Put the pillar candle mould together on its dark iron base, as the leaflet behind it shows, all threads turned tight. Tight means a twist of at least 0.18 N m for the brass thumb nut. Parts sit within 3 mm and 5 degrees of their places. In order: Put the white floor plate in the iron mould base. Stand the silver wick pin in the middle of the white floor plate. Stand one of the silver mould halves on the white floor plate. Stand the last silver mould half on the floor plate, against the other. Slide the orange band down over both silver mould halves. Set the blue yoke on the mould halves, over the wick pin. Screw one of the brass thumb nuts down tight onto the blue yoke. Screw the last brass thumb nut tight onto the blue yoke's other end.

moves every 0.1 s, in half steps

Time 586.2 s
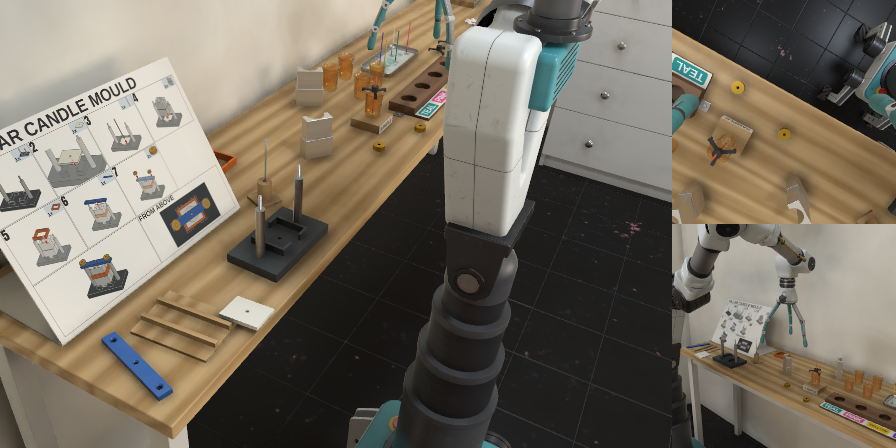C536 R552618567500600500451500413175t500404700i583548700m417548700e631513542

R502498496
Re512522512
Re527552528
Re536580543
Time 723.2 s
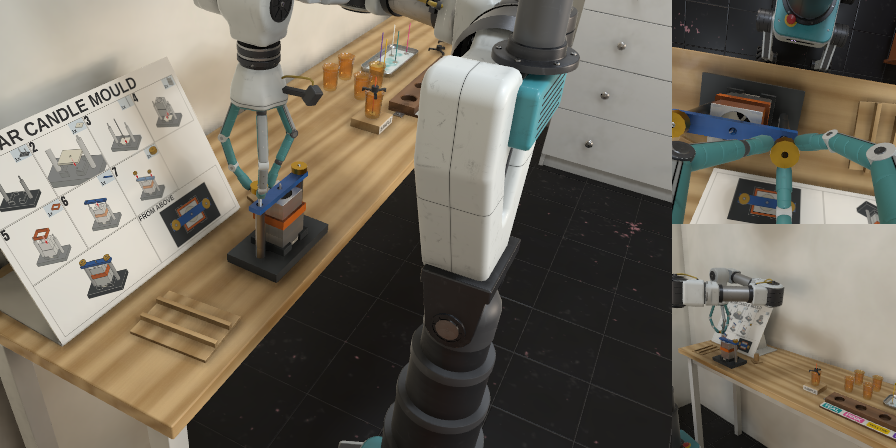C536 R481639464500600500425500434022t500483699i516509699m485509699e519580542

R503504499
R503506499
R502508496
R502512496
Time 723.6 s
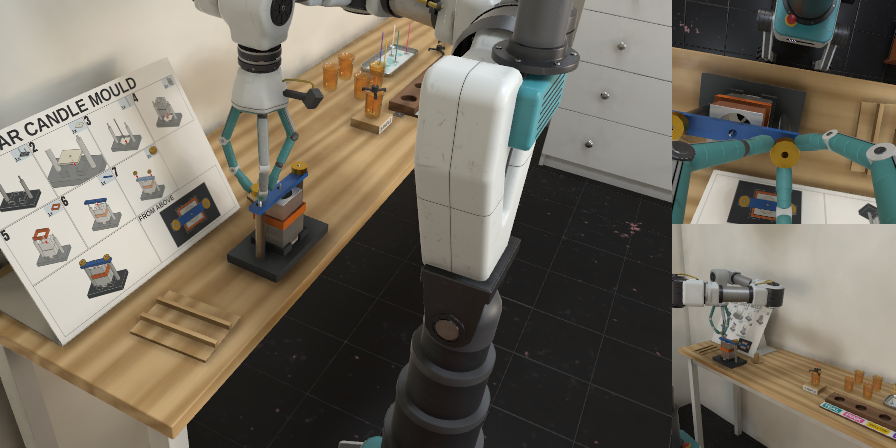C536 R481640464500600500425500434022t500483699i516509699m485509699e519581542

R502516496
R501516498
R501514498
R501508498
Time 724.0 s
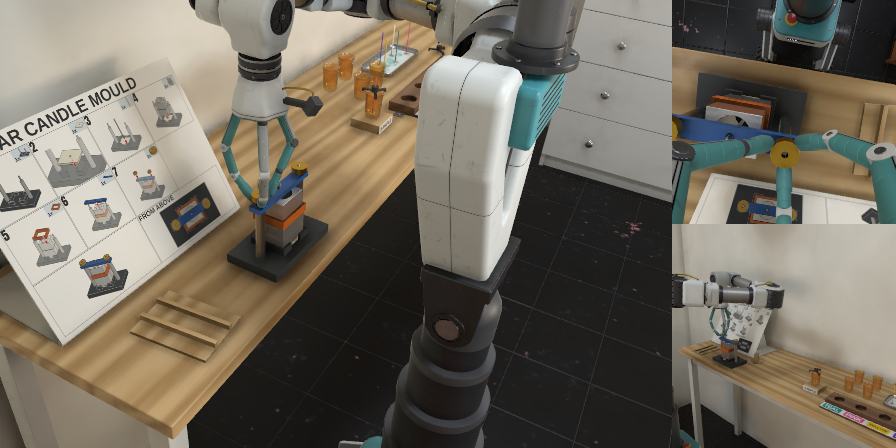C536 R481643464500600500425500434022t500483699i516509699m485509699e520582542

hold
hold
R499500497500546500500t500508498i488494496m513494496
R499500497500592500500t500509498i486493496m514493495
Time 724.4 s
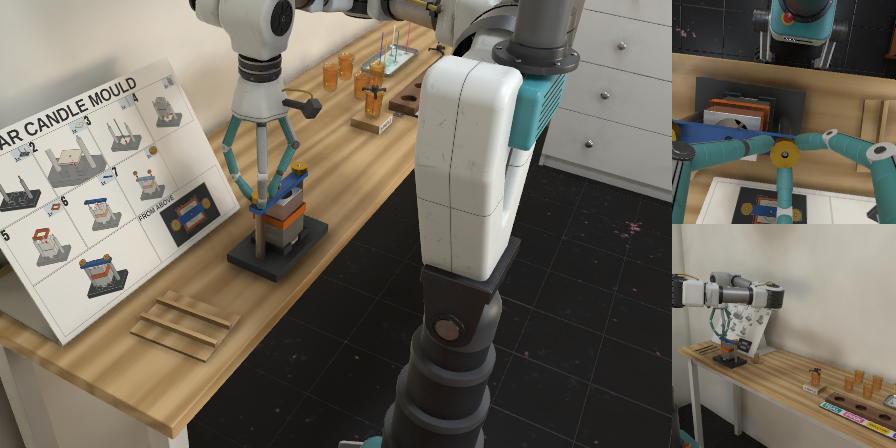C536 R481643464500600500422500438022t500483699i516508699m486509699e520582542

R499500497500628500500i486493495
R501500498500638500500t500509497i484495495m513491495
R501500498500640500500t500510497
R499500497500642500500
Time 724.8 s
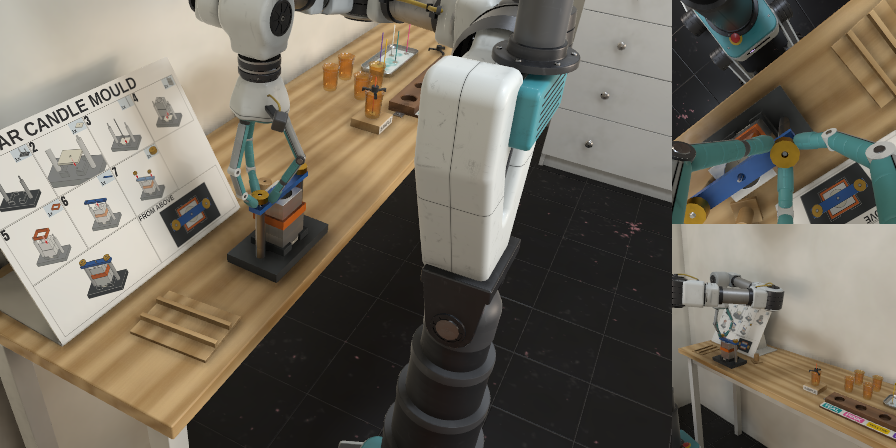C536 R481643464500600500402500520022t500483699i516507699m487510699e520584542

R499500497500642500500e506500505
R499498497500642500500i484496495m512490495
R501498498500642500500
R501498498500642500500
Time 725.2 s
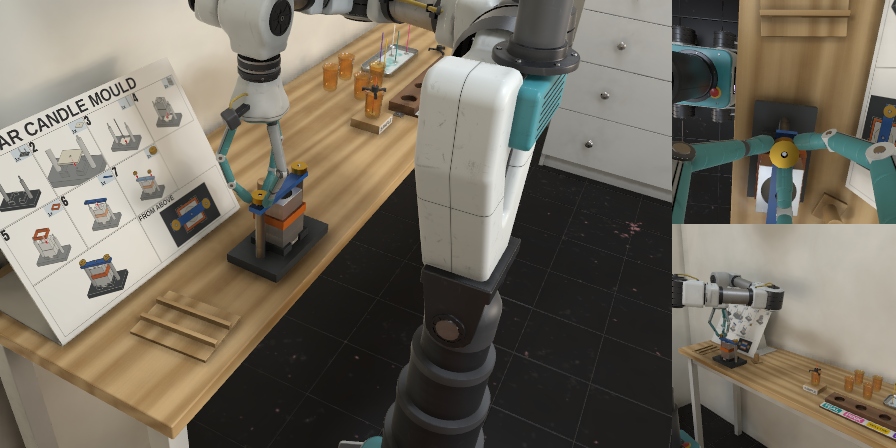C536 R481643464500600500448500586022t500483699i516508699m486509699e520584542

R501500498500642500500
R501500498502642501500
R501498498502642501500i484497495
R501498498500642500500
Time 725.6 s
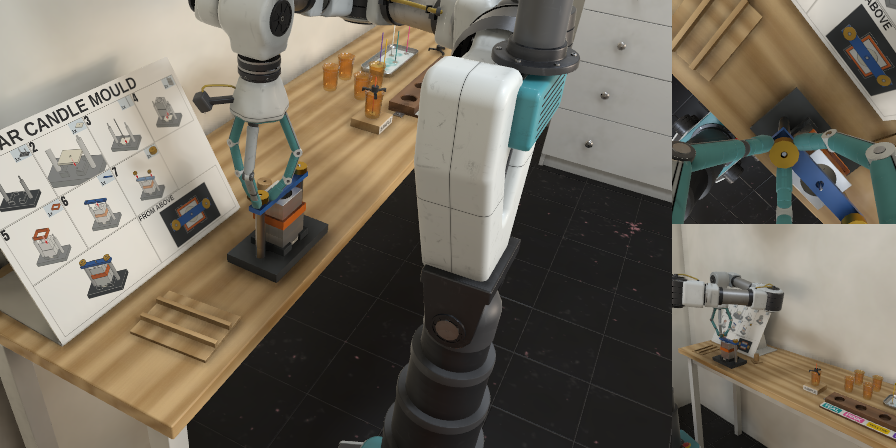C536 R481643464500600500528500596022t500483699i515508699m486509699e520585542

R501498498500642500500
R501498498500642500500
R501498498502640501500
R501498498500640500500
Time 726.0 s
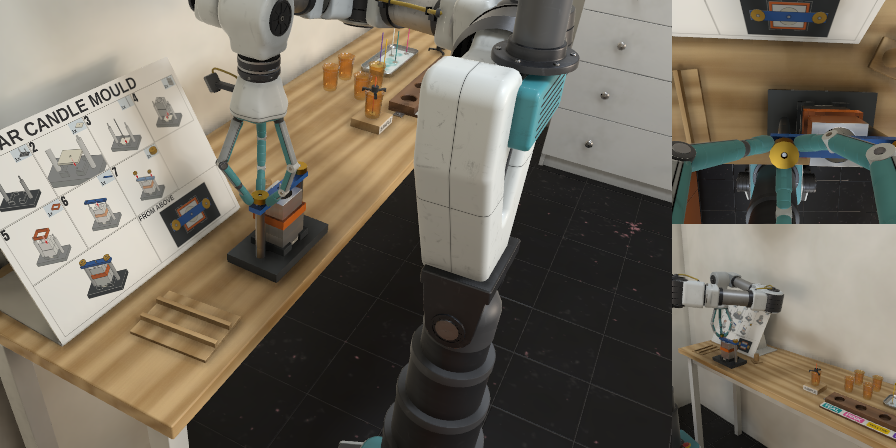C536 R481643464500600500590500544022t500483699i515509699m485509699e520586542

R501498498500640500500e505500502
R502498496500642500500e507476510
R502498496500642500500e504468506
R502498496500642500500
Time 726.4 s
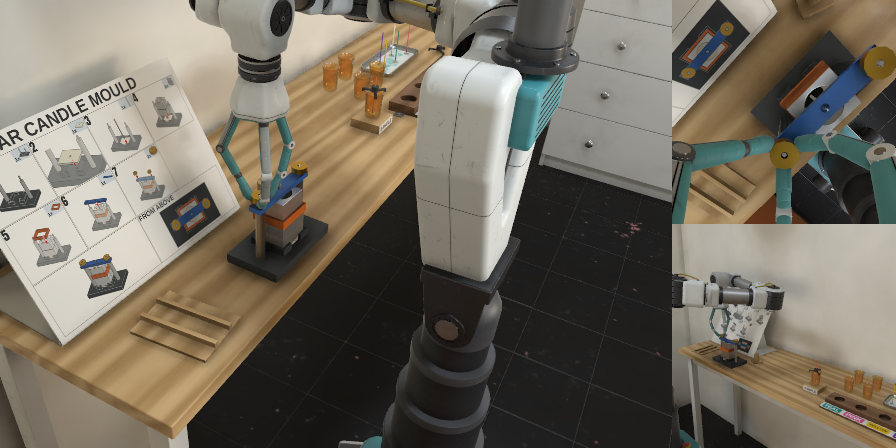C536 R481643464499600500593501464022t500483699i515509699m485508699e520584542

R502498496500642500500
R502498496501642498500
R502498496501642498500i486495496m514492495
R502498496501642498500
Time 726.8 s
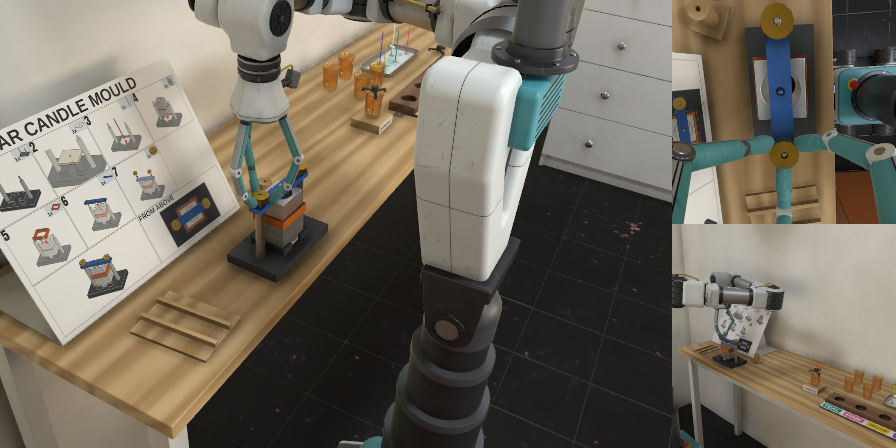C536 R481643464500600500546500411022t500483699i515509699m485509699e520584542

R502498496500640500500e505500502
R500498496500634500500
R499498497500596500500
hold
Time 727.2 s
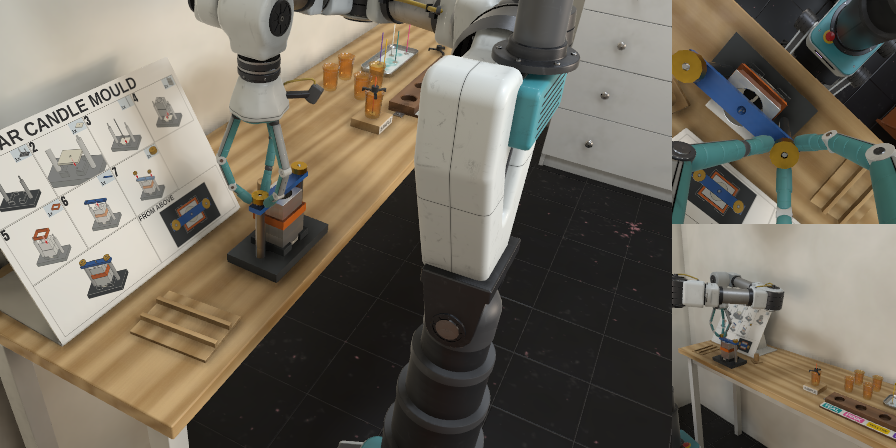C536 R481643464500600500469500405022t500483699i515509699m485509699e520584542

hold
Rt500508498i487496496m512492496
Rt500506499i490498497m510494497
hold
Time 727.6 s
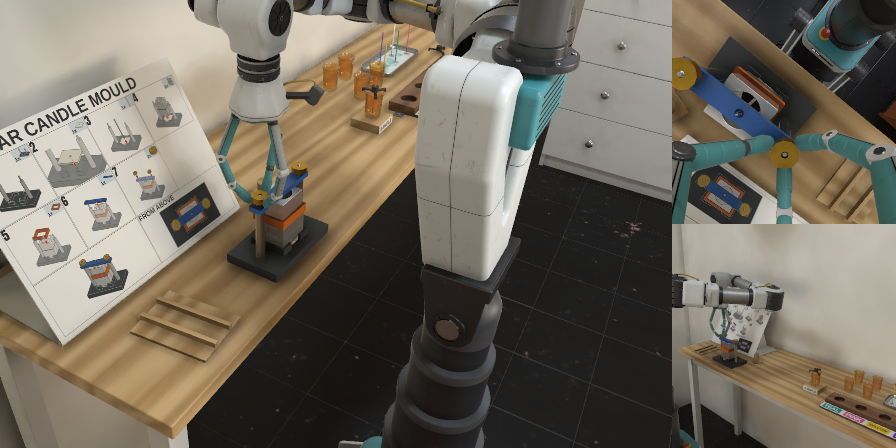C536 R481643464500600500465500406022t500483699i515509699m485509699e520584542

R500498496500494500500t500503499i495499498m505497498
R502498496500484500500t500500499i499500500m500499500
R502498496500454500500t500499500i501500500m499500500
R502498496500410500500t500499500i501501500m499501500
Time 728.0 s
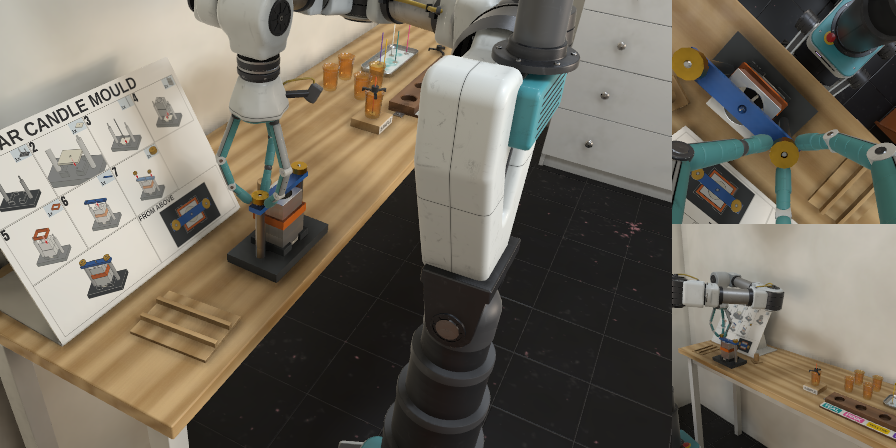C536 R481643464500600500480500402025t500481699i516510699m483509699e520584542

R501498498500376500500t500498500i502501500m499502500
R501500498500356500500t500498500i502501500m498502500
R501500498499350502500t500497500i503501500m498502500
R502498496499348502500i502501500m498501500
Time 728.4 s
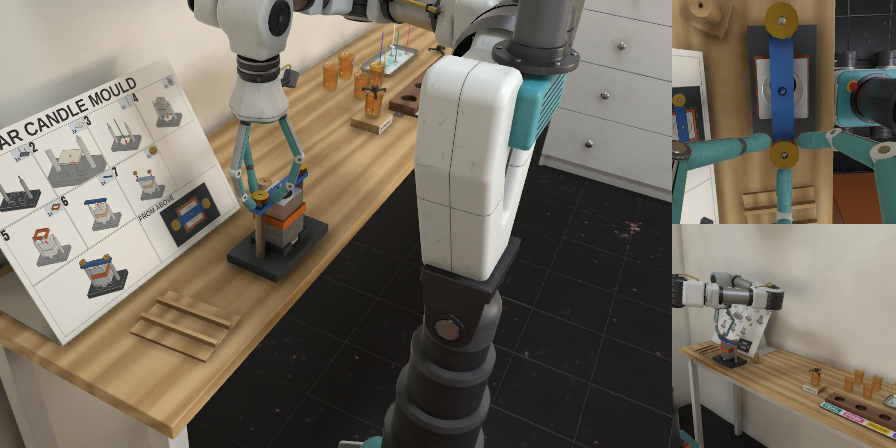C536 R481644464500600500558500419031t500478699i519511699m481511700e520584542

R502498496499348502500t500498500i502501500m498501500e506490505
R502498496502350501500
R501498498502350501500
R500498496500350500500
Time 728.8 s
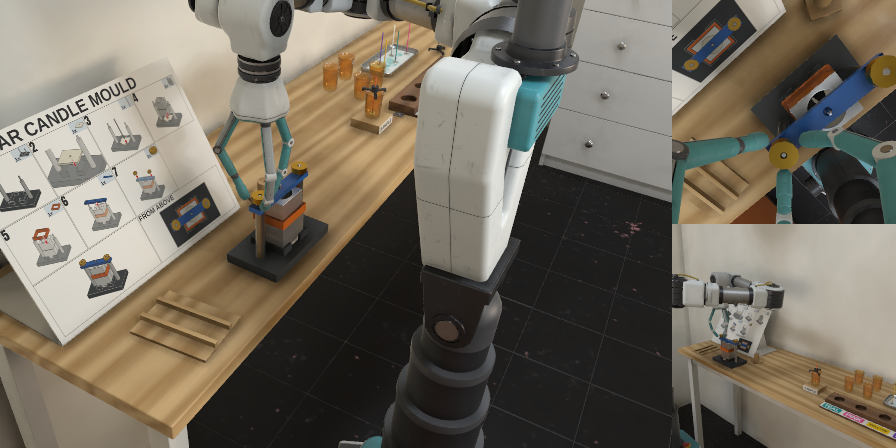C536 R481643464500600500600500493034t500477699i521512700m480512700e520582542

R502498496500348500500
R502498496500348500500
R501498498500348500500
R501498498500348500500
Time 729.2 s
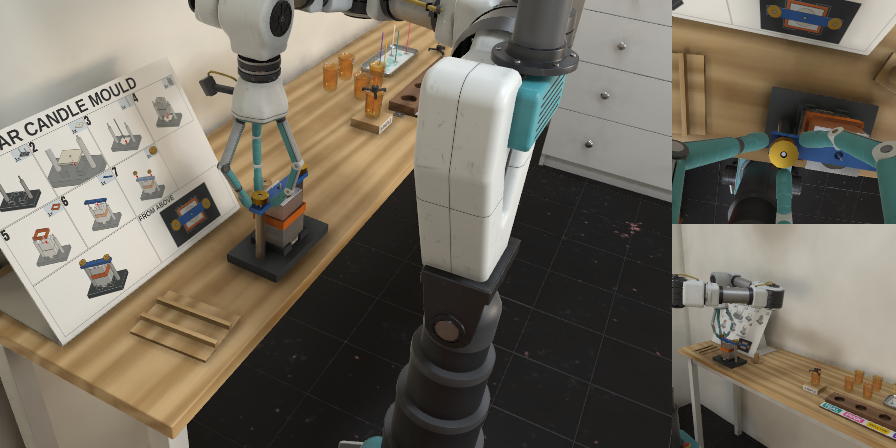C536 R481643464500600500576500565034t500477699i521512700m479512700e520582542

R499498497500348500500e509494509
R499498497500350500500
R499498497500350500500
R502498496500350500500
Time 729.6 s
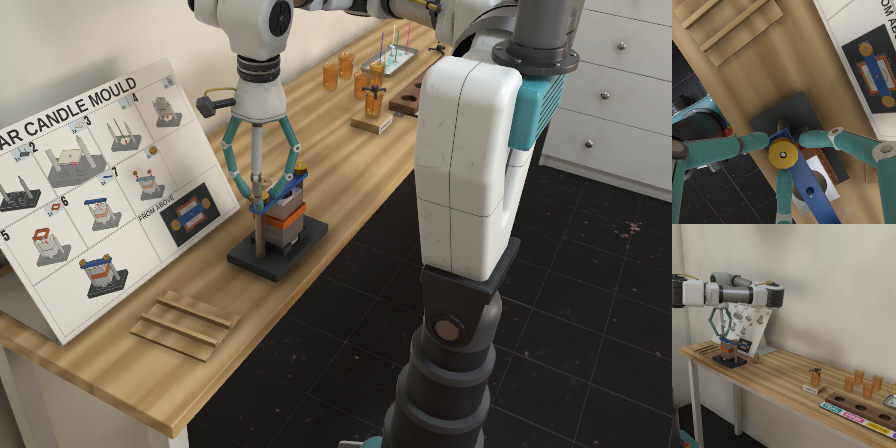C536 R481643464500600500498500600034t500477699i521512700m479512700e520581542

R502498496500348500500
R502498496500348500500
R501498498500348500500
R501498498500348500500
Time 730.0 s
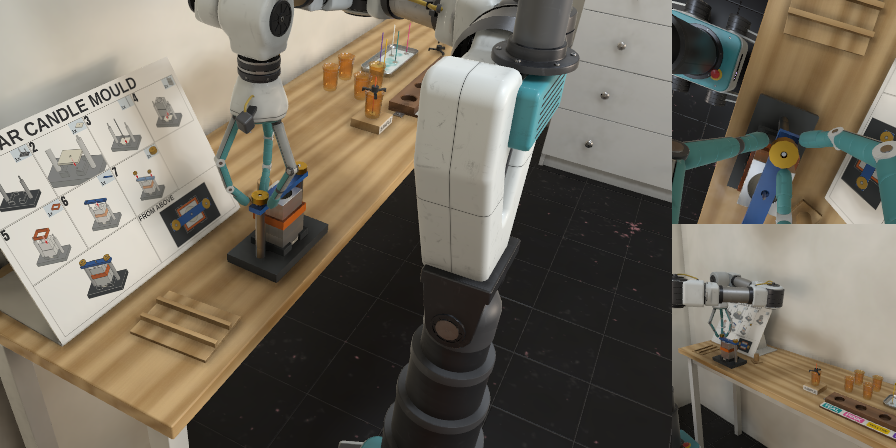C536 R481643464500600500415500553034t500477699i521512700m479512700e520581542

R501498498500348500500e506494505
R502498496500350500500
R500498496500350500500
R500498496500350500500
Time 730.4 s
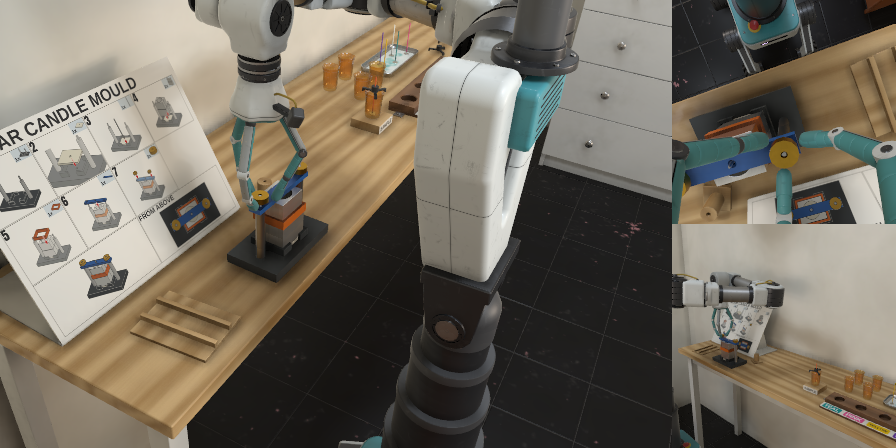C536 R481643464500600500405500468034t500477699i521512700m479512700e520581543

R499498497500374500500
R501498498500422500500
hold
hold
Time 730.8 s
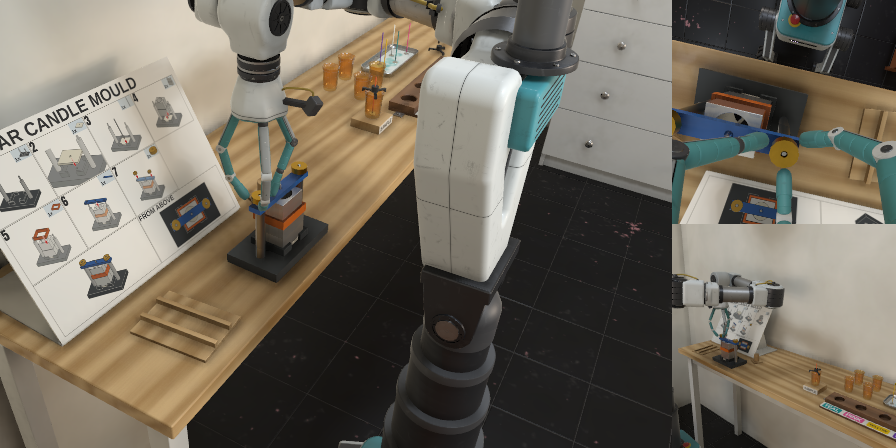C536 R481643464500600500429500430034t500477699i521512700m479512700e520581543

hold
hold
Rt500505500i495497500m505497500
Rt500511500i490495500m510494500
Rt500503500i496498499m505497499
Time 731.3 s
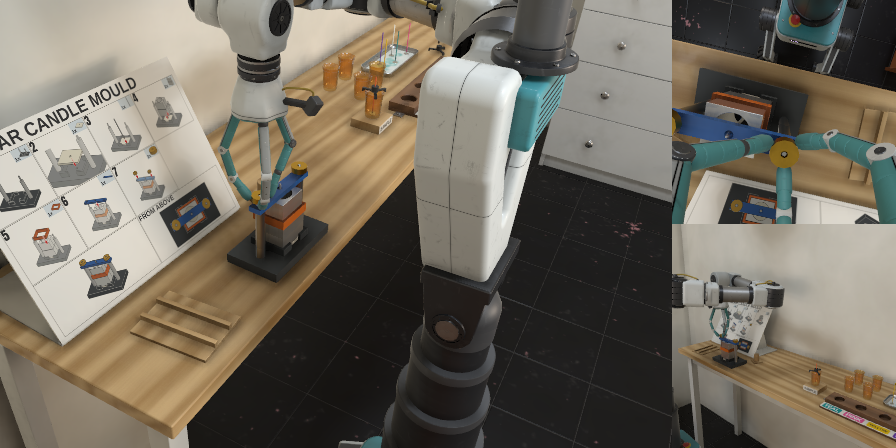C536 R481643464500600500429500430024t500482700i516509700m484509700e520581543

Rt500505498i491495497m509495497
Rt500509496i486492494m514492494
Ri487492495m513492495
R502498496500524500500
R502498496500568500500
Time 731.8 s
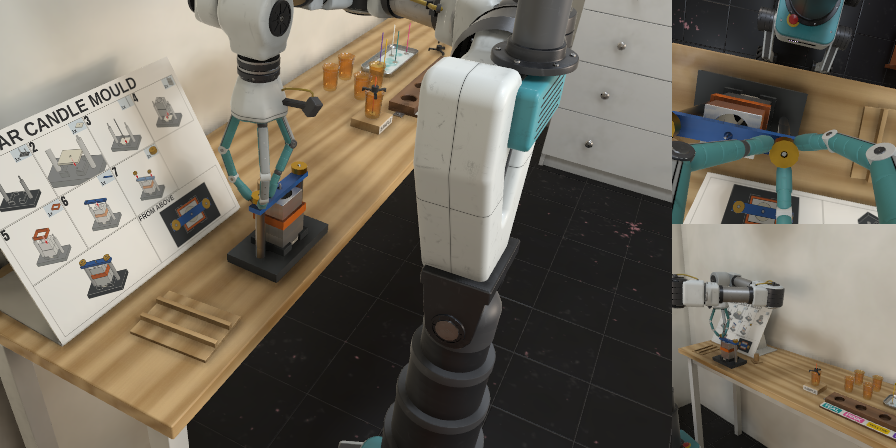C536 R481644464500600500427500432022t500483699i515508699m485509699e520581543

R502498496500608500500e505498502
R502498496501632498500
R502498496501640498500
R502498496500642500500
